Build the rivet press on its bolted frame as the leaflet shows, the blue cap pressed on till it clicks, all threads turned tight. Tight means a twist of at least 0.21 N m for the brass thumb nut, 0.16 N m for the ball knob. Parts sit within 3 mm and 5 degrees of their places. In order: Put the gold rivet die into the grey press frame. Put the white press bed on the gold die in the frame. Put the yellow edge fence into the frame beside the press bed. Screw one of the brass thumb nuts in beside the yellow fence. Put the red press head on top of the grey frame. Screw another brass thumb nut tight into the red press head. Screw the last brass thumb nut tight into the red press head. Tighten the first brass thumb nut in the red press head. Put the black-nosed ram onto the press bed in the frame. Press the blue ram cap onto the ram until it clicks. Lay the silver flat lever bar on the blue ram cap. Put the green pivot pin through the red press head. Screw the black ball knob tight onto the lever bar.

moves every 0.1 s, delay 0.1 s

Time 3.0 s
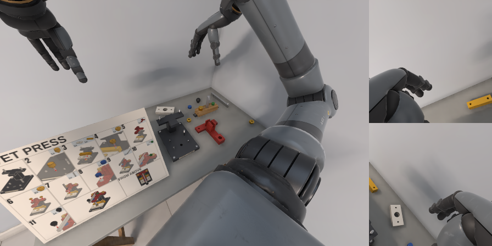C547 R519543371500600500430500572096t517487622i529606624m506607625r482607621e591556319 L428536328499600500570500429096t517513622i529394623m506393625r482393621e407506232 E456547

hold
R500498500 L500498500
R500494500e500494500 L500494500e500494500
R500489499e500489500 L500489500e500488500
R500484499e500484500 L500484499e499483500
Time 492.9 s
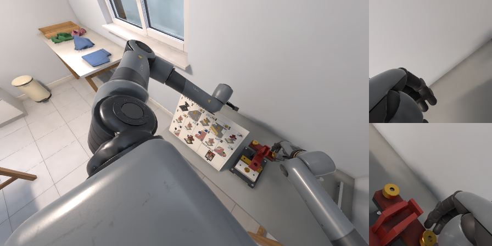C556 R614654305499600501539500592035t516522623i526572625m506573624r487540567e599595193 L549641375482598509450499414034t516479624i526428625m506427625r487460567e462555350 E550555

R500500499500463500500t501507499i500496499m500497500r500500499e522468502
R502499499501473500500t502519496i499490498m500492498r500500497
R502499499501490500500t503531490i499484496m500485495
R500500500500498500500t500496501i500501501m500500501r500500501
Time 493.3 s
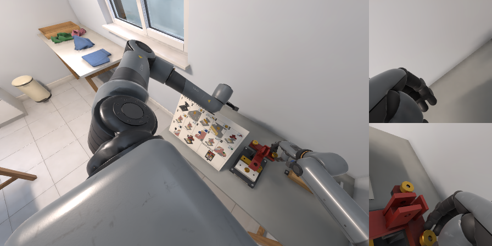C556 R614654305499600501505500600022t517529622i525566624m506568623r487540565e605587193 L549641375482598509449499414034t516479624i526428625m506427625r487460567e462555350 E550555

R500499501t500498501i500501501m500503502
Rt501512497i499493499m500496500r500501500
Rt503529489i499486495m500487495r500500497
Rt504535485i499482494m500483493
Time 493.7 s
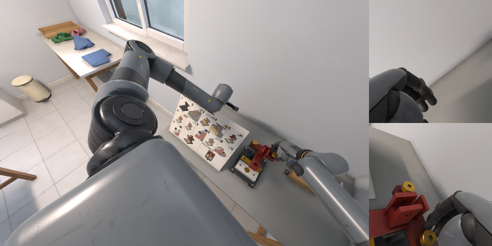C556 R615654305500600501505499600021t517529623i525566624m506566624r487541565e606586193 L549641375482598509450499414034t516479624i526428625m506427625r487460567e463555350 E550555

Rm500486494r500500497
Rt504534485i499482494m500485494r500500497
hold
Rr500500497
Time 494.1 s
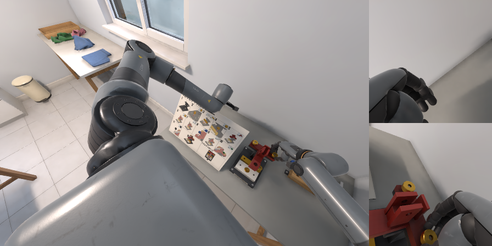C556 R614654305499600501505499600018t517531622i525565624m506565623r487540561e605586194 L549641376482598509450499414034t516479624i526428625m506427625r487460567e462555350 E550555

hold
R500499501500501500500
R500500501500505500500t505534485r500501498
R500501500500510500500
R500501500500513500500
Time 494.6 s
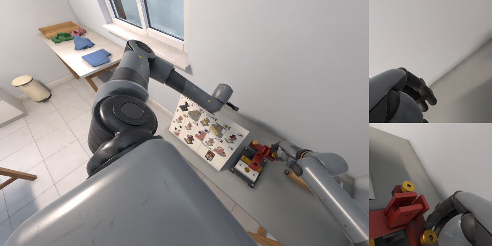C556 R614654305499600500508500600018t516530623i525565624m506565623r487541559e605587193 L549641376482598509450499414034t516479624i526428625m506427625r487460567e462555350 E550555

R500501500500514500500r500501499
R500501500500514500500
R500501500500514500500
R500501500500513500500
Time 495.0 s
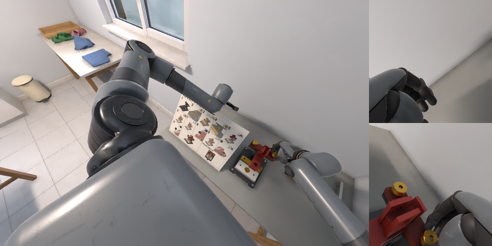C556 R614654305499600501527500596018t514531622i525565624m506565624r487542557e602592192 L549641376482598509450499414034t516479624i526428625m506427625r487460567e463555350 E550555

R500501501500512500500t509534484i499484494r500501499
R501501500500508500500
hold
hold
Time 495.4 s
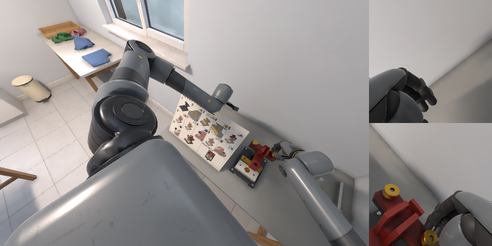C556 R614654305499600501543500591018t514531622i525564624m506566624r486543556e599596193 L549641376482598509450499414034t516479624i526428625m506427625r487460567e463555350 E550555

R500501500500505500500
R500501501500510500500
R500501501499511500500
R500501500499511500500
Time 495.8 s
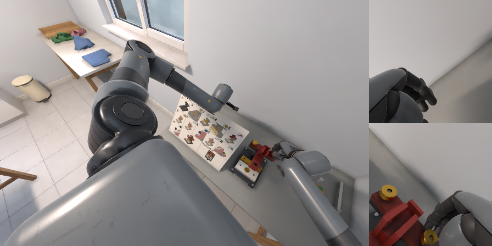C556 R614654305499600501549499587018t514531622i525565624m506566624r486543556e598597193 L549641376482598509450499414034t516479624i526428625m506427625r487460567e462555350 E550555

R500501500500512500500t510534485m500484493
R500501500500512500500
R500501500500511500500
R500501500500511500500
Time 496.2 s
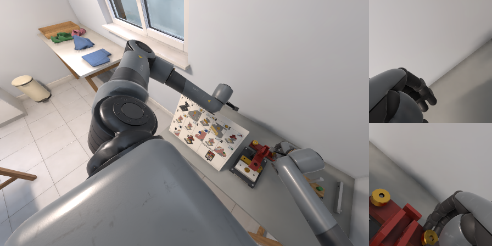C556 R614654305499600501562500578018t514531622i525564624m506566624r486543556e595600195 L549641375482598509450499414034t516479624i526428625m506427625r487460567e463555350 E550555

Rt512534485m500483493
R501501500500503500500
hold
hold
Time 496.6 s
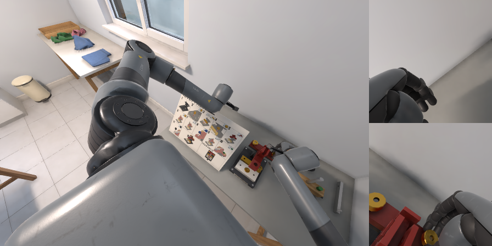C556 R614654305499600501569500572018t514531622i525564624m506566624r486543556e594601196 L549641375482598509450499414034t516479624i526428625m506427625r487460567e463555350 E550555

R500501500500506500500
R500501500499510500500t512535484
R500501500499511500500
R500501500500512500500
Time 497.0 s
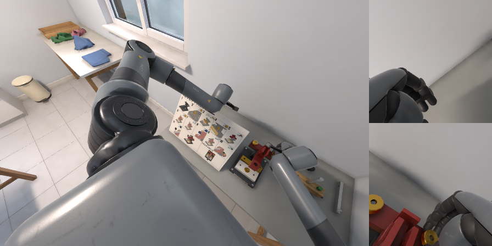C556 R614654305499600501574500568018t514531622i525564624m506566624r486543556e593602198 L549641375482598509450499414034t516479624i526428625m506427625r487460567e462555350 E550555

R500501500500512500500
R501501499500511500500e497502508
R501500499500508500500t505532485m500481492
Rt498525488i499487496m500480491
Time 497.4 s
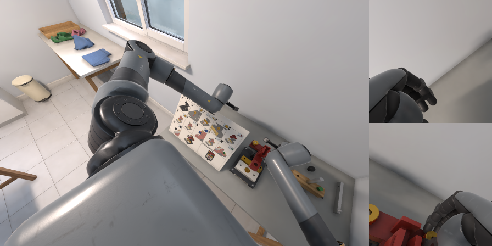C556 R614654306499600501583500555011t526537621i525561623m506567624r486543556e591604200 L549641375482598509450499414034t516479624i526428625m506427625r487460567e463555349 E550555

Rt493519491i499487496m500481493
R499500494t493512494i499487496m500483493 L500498497
Rt495512494
Rt494503498i499493497m500489495r500499503
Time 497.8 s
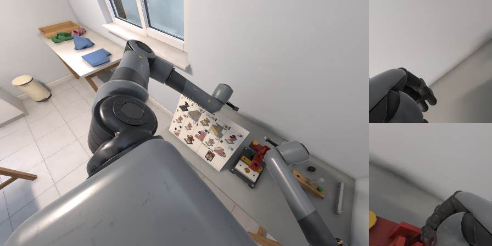C556 R614654306500600501585500553000t528552616i525558623m506563624r486543556e590604201 L549642375482598509449499414034t516479624i526428625m506427625r487460567e462555349 E550555

Rt492484505i500505500m500500499r500499505
Rt491471508i501512502m500508501r500498509
Rt490467508i501512501m500509501r500498508 L499498498
Rt488463508m500509501
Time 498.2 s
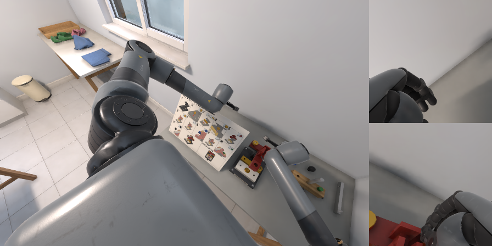C556 R614654306499600501585500553000t528550616i525563624m506565624r487542561e590604201 L549642375482598509450499414034t516479624i526428625m506427625r487460567e462555349 E550555

Rt486461506m500504500
Rt487478501m500501500r500500501
Rt497500500m500498500
R499500503t501509500 L499501502
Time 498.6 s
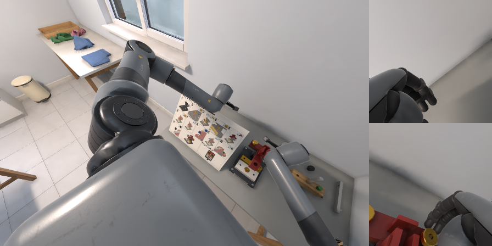C556 R614654306499600501585500552045t515511624i526572624m506573625r487540566e591604202 L549641376482598510449499414034t516479624i526428625m506427625r487460567e463555350 E550555

Rt504511500m500499500 L498501502
L498500500
hold
hold
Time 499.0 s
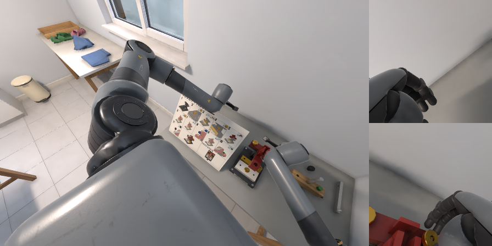C556 R614654306499600501585500552035t517521624i526572624m506572625r487540567e591604201 L549641375482598509449499414034t516479624i526428625m506427625r487460567e462555349 E550555

hold
L501500500
R500500500 L501500500
R500499499
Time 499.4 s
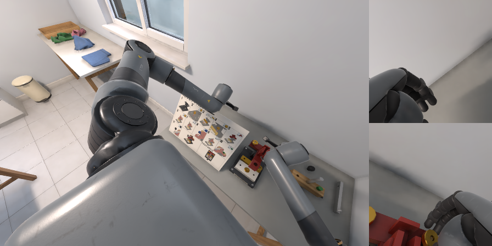C556 R614654306499600501585500553034t517521624i526572624m506572625r487540567e590604201 L549641375482598509450499414034t516479624i526428625m506427625r487460567e462555350 E550555

R500497499
R500494499
R500492500
R500492500
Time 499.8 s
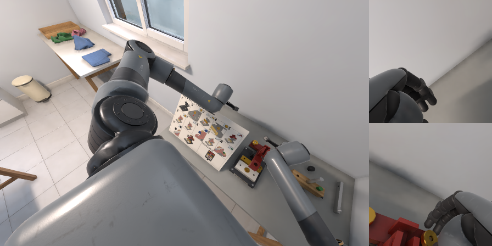C556 R614653306499600501585500553034t517521624i526572624m506572625r487540567e591604201 L549641376482598509450499414034t516479624i526428625m506427625r487460567e462555350 E550555

R500490500
R502487499
R508486495
R517489490
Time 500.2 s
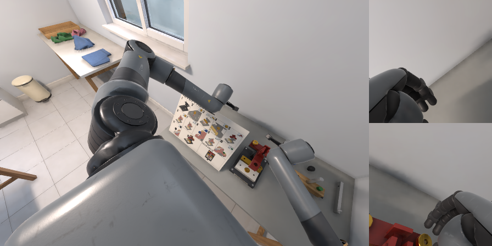C556 R614648305499600501585500553034t517521624i526572624m506572625r487540567e592603201 L549641375482598509450499414034t516479624i526428625m506427625r487460567e462555350 E550555

R527496485500499500500
R535503480
R540507477500499500500e510491481
R542509476e510489481
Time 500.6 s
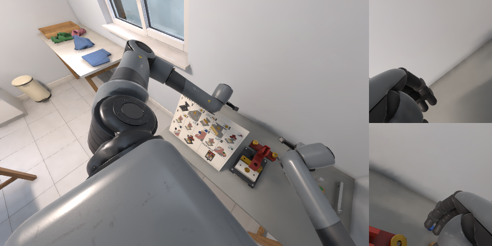C556 R625646299500600501585500553034t517521624i526572624m506572625r487540567e594601196 L549641375482598509449499414034t516479624i526428625m506427625r487460567e462555350 E550555

R543509475500499500500
R543509475
R542508476500499500500
R539508477
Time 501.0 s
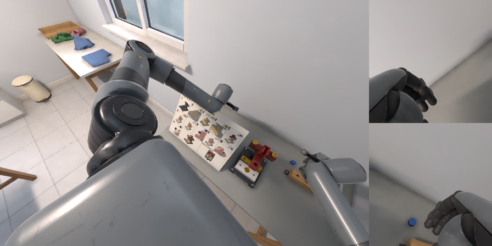C556 R644651289499600500584500555034t517521624i526572624m506572625r487540567e598597188 L549641376482598509450499414034t516479624i526428625m506427625r487460567e462555350 E550555

R534507480
R528506484
R521504488
R515502492
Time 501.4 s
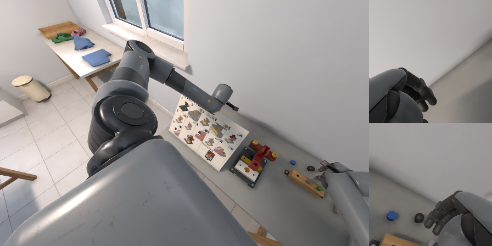C556 R659654280499600500583501555034t517521624i526572624m506572625r487540567e600594186 L549641375482598509449499414034t516479624i526428625m506427625r487460567e462555350 E550555

R508501495
hold
hold
R500500500
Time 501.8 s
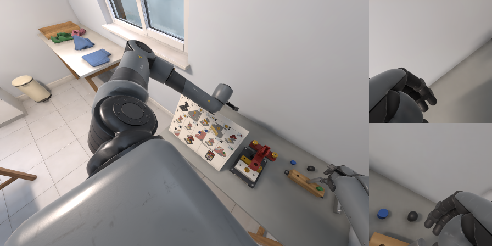C556 R663655278499600500583500555034t517521624i526572624m506572625r487540567e600593186 L549641375482598509450499414034t516479624i526428625m506427625r487460567e462555350 E550555

R500501500
R500505500501499500500
R500509500
R500511500e499501501
R500510500e500500502
